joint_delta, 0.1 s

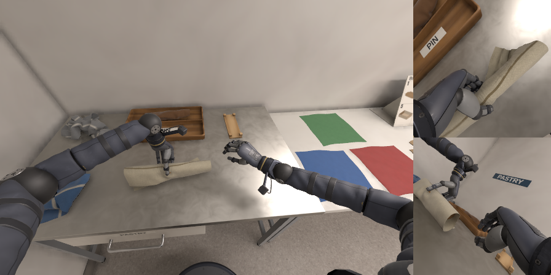R joints 34 57 -69 98 42 19 13, 542 -141 937, 52 56 -64, 43 47 77, 20, tips 15 29 124, 21 64 126, 4 65 125, -13 65 122, -27 67 109. L joints 64 30 -74 86 69 -87 47, 510 110 918, -58 1 -81, -81 13 58, 36, tips 18 -14 125, 20 -67 126, 3 -63 126, -13 -61 121, -28 -58 110. Torso joints 768. Base. Head -6 46. Camera 131 -8 1481, 69 -7 -72, -10 -100 0

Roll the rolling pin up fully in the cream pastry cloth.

R499500501500500500499501t500500500i500501499m500500500l500500500 L496514488530458536521485t500463490i500522493m501512495r500504499l501501500 B500500500 E500501
